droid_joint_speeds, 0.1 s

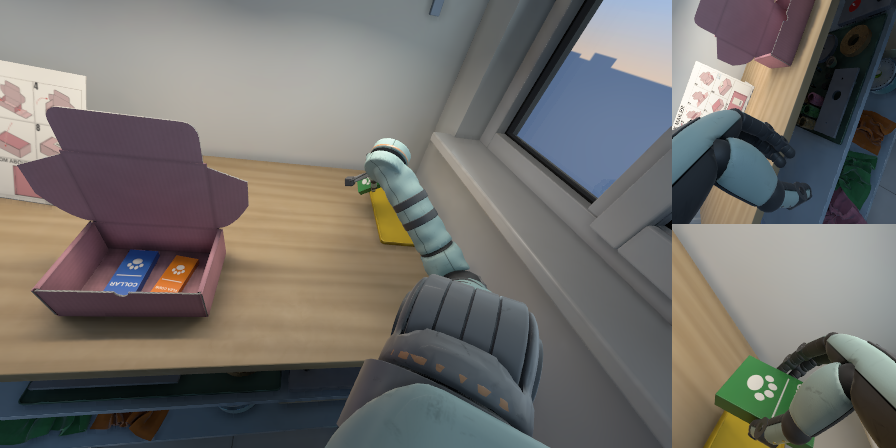R joints -6 49 48 112 44 -100 57, 323 -700 930, -3 -40 -91, 57 -76 32, 49, tips 13 8 104, 18 70 105, 4 70 105. L joints 124 84 -131 91 -36 46 81, 559 329 957, 24 6 -97, -28 96 -1, 27, tips 12 -20 105, 18 -60 105, 4 -60 105. Torso joints 191. Base. Head -59 37. Camera 137 -76 1317, 29 -69 -66, -84 -51 17

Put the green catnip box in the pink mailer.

[-0.12, 0.08, -0.11, 0.35, 0.34, -0.10, -0.30, 0.57, 0.000, 0.000, 0.000, 0.000, 0.000, 0.000, 0.000, 0.000, 0.000, -0.04, -0.02, 0.01, -0.01, 0.02, -0.01, -0.02, 0.65, 0.000, 0.000, 0.000, 0.000, 0.000, 0.000, 0.000, 0.000, 0.000, 0.006, 0.000, 0.000, 0.00, 0.00, 0.00]
